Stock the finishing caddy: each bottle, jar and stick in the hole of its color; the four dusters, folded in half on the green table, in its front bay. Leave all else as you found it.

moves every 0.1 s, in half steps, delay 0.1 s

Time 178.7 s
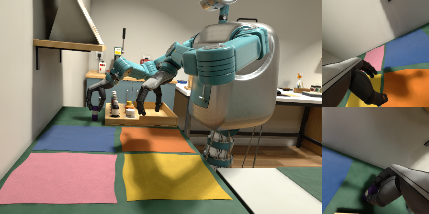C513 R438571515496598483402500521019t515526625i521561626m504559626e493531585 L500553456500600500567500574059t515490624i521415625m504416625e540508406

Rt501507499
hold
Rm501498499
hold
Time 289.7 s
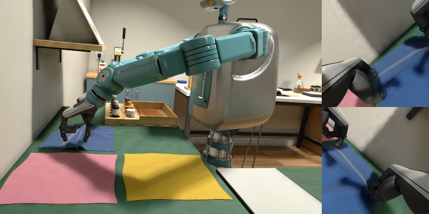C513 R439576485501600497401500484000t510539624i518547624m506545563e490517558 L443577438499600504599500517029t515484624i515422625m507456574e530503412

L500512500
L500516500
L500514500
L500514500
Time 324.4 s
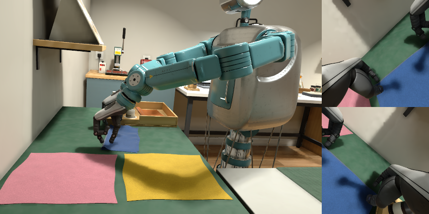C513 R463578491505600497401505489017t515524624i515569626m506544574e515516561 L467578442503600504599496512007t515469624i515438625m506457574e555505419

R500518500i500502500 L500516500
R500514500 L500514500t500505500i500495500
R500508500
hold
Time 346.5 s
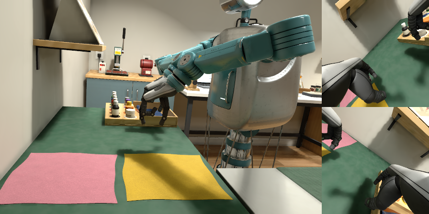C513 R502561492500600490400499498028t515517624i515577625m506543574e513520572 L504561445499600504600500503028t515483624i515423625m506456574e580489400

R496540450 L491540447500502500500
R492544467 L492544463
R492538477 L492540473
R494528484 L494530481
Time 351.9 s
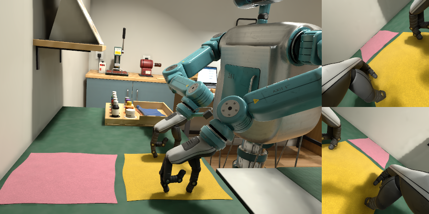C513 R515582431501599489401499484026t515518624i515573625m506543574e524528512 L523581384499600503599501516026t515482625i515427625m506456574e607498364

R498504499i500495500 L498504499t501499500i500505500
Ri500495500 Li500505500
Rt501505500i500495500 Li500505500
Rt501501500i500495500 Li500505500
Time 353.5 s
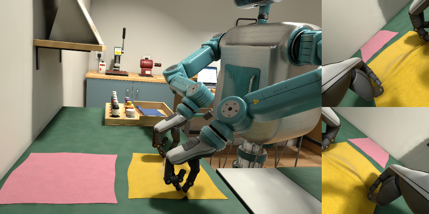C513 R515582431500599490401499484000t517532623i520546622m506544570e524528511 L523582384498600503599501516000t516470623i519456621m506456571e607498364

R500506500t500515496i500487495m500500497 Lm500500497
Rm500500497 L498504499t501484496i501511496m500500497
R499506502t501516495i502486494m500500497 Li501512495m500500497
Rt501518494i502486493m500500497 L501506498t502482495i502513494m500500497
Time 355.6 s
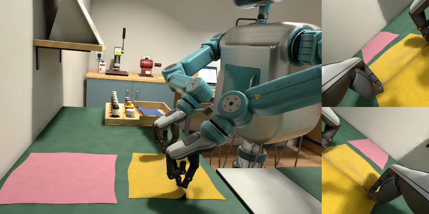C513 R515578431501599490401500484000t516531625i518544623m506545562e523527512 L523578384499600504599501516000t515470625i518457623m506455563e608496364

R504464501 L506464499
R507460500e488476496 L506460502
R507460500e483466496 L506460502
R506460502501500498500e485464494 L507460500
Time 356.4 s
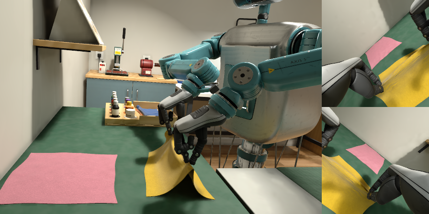C513 R518562432502599490401500484000t516531625i518544623m506545562e518516510 L526562384499600504599500516000t515469625i518457623m506455563e615490363

R504458501e488460496 L504460501
R504460501e488454496 L504460501
R503460500e489450495 L503460500
R503466500e492458497 L503466500
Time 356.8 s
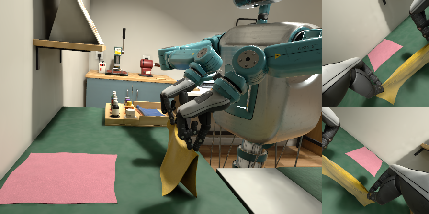C513 R519553432502599490401500484000t516531625i518544623m506545562e516508509 L527553384499600504599500516000t515469625i518457623m506455563e618487363

R502474501 L502474501
R500484500 L500484500
R500494500 L500494500
hold
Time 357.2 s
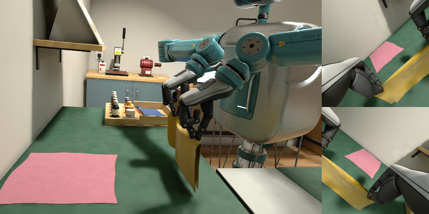C513 R519547432502599490401500484000t516531625i518545623m506545562e515502508 L527547384499600504599500516000t515469625i518457623m506455563e619485363

hold
hold
hold
hold
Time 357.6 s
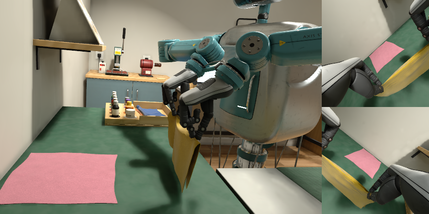C513 R519547432502600490401500484000t516531625i518545623m506545562e515502508 L527547384499600504599500516000t515469625i518457623m506455563e619485363

hold
hold
hold
hold
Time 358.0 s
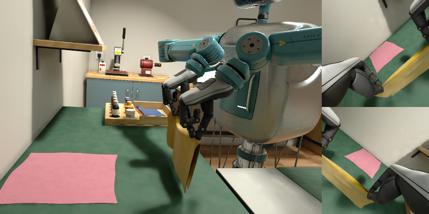C513 R519547432502600490401500484000t516531625i518545623m506545562e515502508 L527547384499600504599500516000t515469625i518457623m506455563e619485363

hold
hold
hold
hold
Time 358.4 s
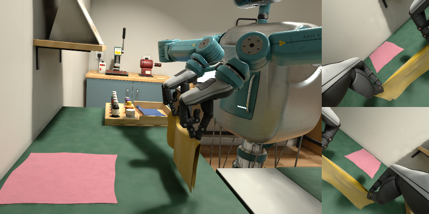C513 R519547432502600490401500484000t516531625i518545623m506545562e515502508 L527547384499600504599500516000t515469625i518457623m506455563e619485363

hold
hold
hold
hold
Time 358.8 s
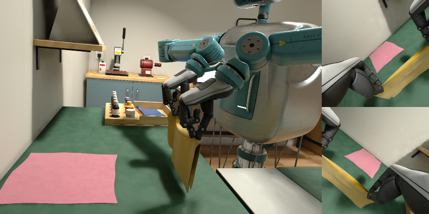C513 R519547432502600490401500484000t516531625i518545623m506545562e515502508 L527547384499600504599500516000t515469625i518457623m506455563e619485363

hold
hold
hold
hold
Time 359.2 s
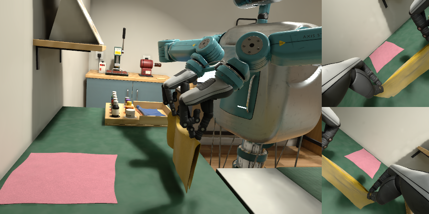C513 R519547432502600490401500484000t516531625i518545623m506545562e515502508 L527547384499600504599500516000t515469625i518457623m506455563e619485363

hold
hold
hold
hold
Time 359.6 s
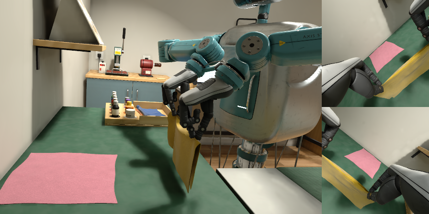C513 R519547432502600490401500484000t516531625i518545623m506545562e515502508 L527547384499600504599500516000t515469625i518457623m506455563e619485363

hold
hold
hold
hold
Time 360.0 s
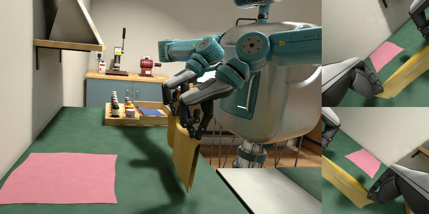C513 R519547432502600490401500484000t516531625i518545623m506545562e515502508 L527547384499600504599500516000t515469625i518457623m506455563e619485363

hold
R506506502 L507506500
R512512504 L513512502
R515520503 L513520502
R509524501 L507526500
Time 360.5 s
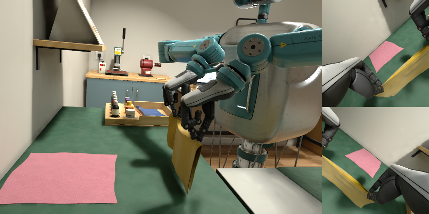C513 R520548432502600490401500484000t516531625i518545623m506545562e515502508 L528549385499600504599500516000t515469625i518457623m506455563e620486363

R491530499 L492530497
R475532497 L476532495
R468532497 L469532495
R466532496 L467532494
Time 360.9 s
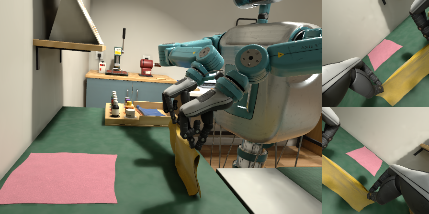C513 R519554432502600490401500484000t516531625i518545623m506545562e515506509 L527555384500600504599500516000t515469625i518457623m506455563e618487363

R469532495 L469532495e460500504
R469532495e498508506 L469532495e459502505
R466532496 L467530494
R467530494e503518507 L469530495
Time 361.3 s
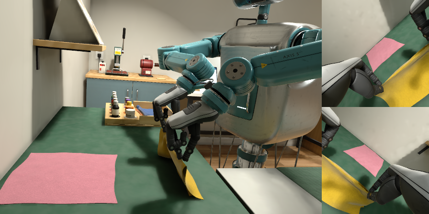C513 R512562431502600491401500484000t516531625i518545623m506545562e515508510 L520562383500600504599500516000t515469625i518457623m506455563e610488363

R472528495e507530507 L472530495
R475524497 L475524494
R477522498 L476522495
R477522498 L478520497
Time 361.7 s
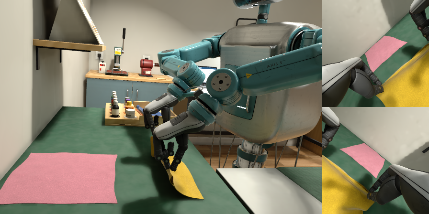C513 R506567430502600490401501484000t516531625i518545623m506545562e516513511 L514568382500600504599500516000t515469625i518457623m506455563e603491365

R476522495 L476522495
R476520495 L476520495
R476520495 L476522495
R478520497 L476520495
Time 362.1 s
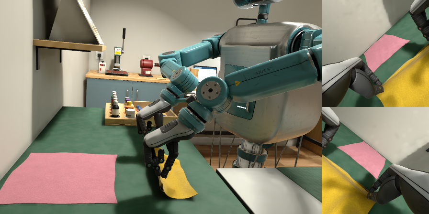C513 R501572429502600490401500484000t516531625i518545623m506545562e517514511 L509572381500600504599500516000t515469625i518457623m506455563e597493367

R478522497 L475520497
R475522497 L478522497
R476520495 L476522495
R478518497 L476520495
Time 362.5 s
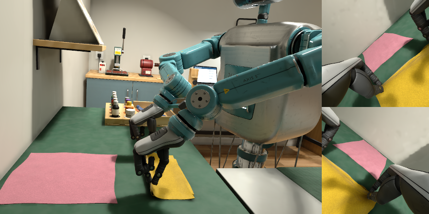C513 R496577428502600491401500484000t516531625i518545623m506545562e518516510 L504577381500600504599500516000t515469625i518457623m506455563e592496369

R480516498 L481516496
R484514498 L485512497
hold
hold
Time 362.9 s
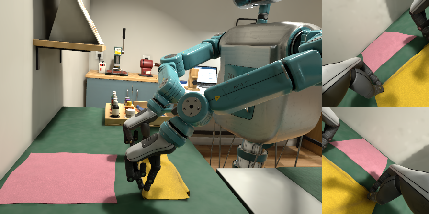C513 R492580428502600490401500484000t516531625i518545623m506545562e520517509 L500580380500600504599500516000t515469625i518457623m506455563e587498372

R500500500 L500500500
hold
Li503515492
Rt501519494i502490495m500499503 L498500499t502481495i502509496m500501503
R497498500t500513498i500501500m500498507 L498498499t501487498i500497500m500502507
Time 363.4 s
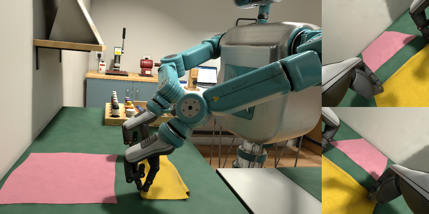C513 R491580428502600490401500484000t516531625i518545623m506545563e520517508 L499581380499600504599500516000t515469625i518457623m506455563e587498372

Rt500503500i498516503m500499507 L497498498t501496499i498485502m500501506
R496498499t500504499i498511501m500499508 Lt501494499i498489502m500501508
Rt500496500i498514500m500500506 L497500500t501502500i498484501m500500506
R498498499t500499500i500503500m500500503 L496498502t500502500i499494500m500501503
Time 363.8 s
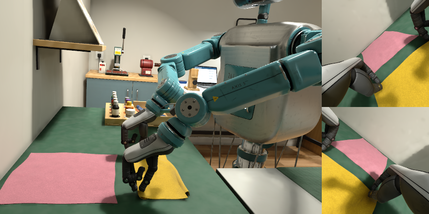C513 R491580428502600490401500484000t515536624i516557625m506543572e520517508 L499580379500600504599500516000t515463624i516445625m506457572e586498372

R498498499t500494500i499506500m500500501 Lt500508501i499493500m500499501
R496498499t500497500i500502500 L497498500t500504500i500498500
R498496499t500493500i499506500 L498496499t500508500i500493500
R498496499t500498500i500502500 L498494499t500502500i500498500
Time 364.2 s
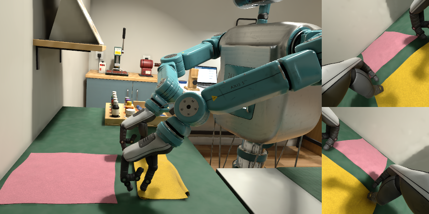C513 R490580427502600490401500484007t515531624i515563625m507543574e520517508 L498580380499600504599500516007t515469624i515438625m506456574e586498372

R500494500t500494500i500506500 L500494500t500506500i500494500
R502492501t500498500i500502500 L502492501t500503500i500497500
R502490501t500494500i500505500 L502492501t500506500i500494500
R500492500 L501492498
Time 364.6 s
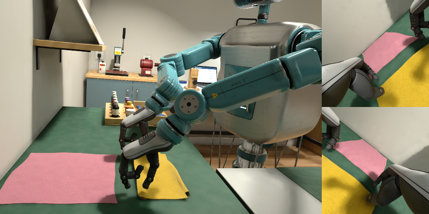C513 R490578427502600490401500484014t515526624i515568625m507543574e519516508 L498578380499600504599500516015t515474624i516432625m506456574e586497372

R500496500i500503500
L500498500
hold
hold
R498504499 L498504499
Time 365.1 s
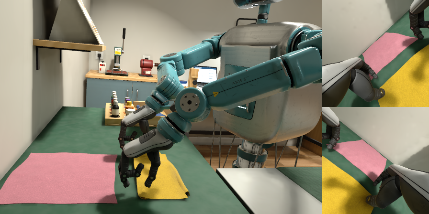C513 R490577427502600490401500484020t515522624i515571625m507543574e519516509 L498578380499600504599500516020t515478624i516429625m506456574e587497372

R497508498498498499500 L498508499500498497500
R497512498500498497500 L498512499
R496514499 L497514498
R498514496501498498500 L497512498501500498500
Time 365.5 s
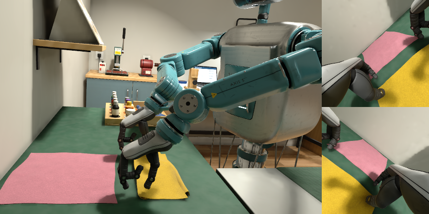C513 R490579427503599490401501483020t515522624i515571625m507543574e519517508 L498579379501600504599499517020t515478624i516429625m506456574e586498372

R500510497 L498510499501498498500
R500506500
hold
hold
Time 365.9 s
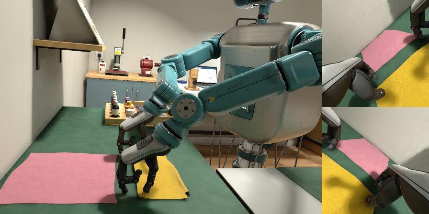C513 R490581427504599491402502482020t515522624i515571625m507543574e520517508 L498581379502600504598498518020t515478624i516429625m506456574e585499373

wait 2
L498502499
R500502500 L500504500
L500504500
L500506500
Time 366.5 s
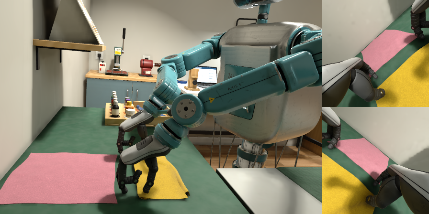C513 R490581427504599490402502482020t515522624i515571625m507543574e520517508 L498581379501600504598498518020t515478624i516429625m506456574e585499373

R498502499 Li499500500
R501504498 L504506501
R506502502 L509504501
R509502504t501500500 L512506504
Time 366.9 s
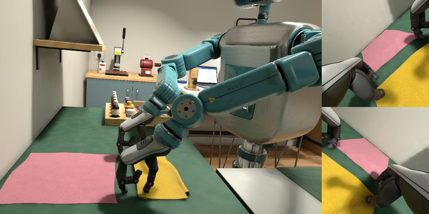C513 R490581427504599490402502482019t515523624i515571625m507543574e521518507 L498581379501600504598498518020t515478624i515428625m506456574e585499373

R509502504 L514506505t501500500
R510502503 L517506504i500502500
R510502503 L517506504
R512502504t500498501 L517506504i500504500
